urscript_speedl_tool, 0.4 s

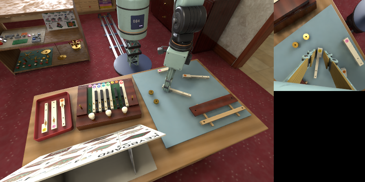R 182 527 470, 0 100 0, 39 0 92, 38. Camera 1332, 2 78 62, 100 -2 0

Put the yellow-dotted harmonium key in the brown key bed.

speedl(in_tool([0.001, 0.000, 0.002, 0.00, 0.00, 0.00]), a=5)
rq_move(234)
